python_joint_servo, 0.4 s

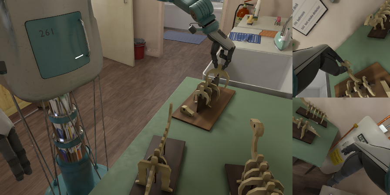R joints 10 42 0 133 36 -95 27, 401 -315 1098, 0 0 -100, 100 0 0, 96, tips 15 -12 123, 21 106 124, 4 106 125. L joints 73 70 -81 98 54 -56 51, 520 420 1082, 0 0 -100, -98 -22 0, 3, tips 15 -35 124, 16 -60 125, 7 -45 63. Torso joints 457. Base. Camera 825 -382 1446, -55 64 -53, 76 65 0
right.servo_j([0.171, 0.738, -0.001, 2.321, 0.627, -1.651, 0.478])
right.gripper.move(0.096)
right.move_thumb(0.015, -0.012, 0.123)
right.move_index(0.021, 0.106, 0.124)
right.move_middle(0.004, 0.106, 0.125)
left.servo_j([1.271, 1.221, -1.406, 1.707, 0.941, -0.977, 0.893])
left.gripper.move(0.003)
left.move_thumb(0.015, -0.035, 0.124)
left.move_index(0.016, -0.060, 0.125)
left.move_middle(0.007, -0.045, 0.063)
torso.move(0.457)
base.move(0.000, 0.000, 0.000)

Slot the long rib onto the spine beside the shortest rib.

right.servo_j([0.170, 0.738, 0.000, 2.321, 0.628, -1.650, 0.477])
left.servo_j([1.265, 0.985, -1.385, 1.756, 0.778, -1.205, 1.163])
left.gripper.move(0.000)
left.move_thumb(0.016, -0.047, 0.120)
left.move_index(0.018, -0.047, 0.121)
left.move_middle(0.006, -0.044, 0.063)
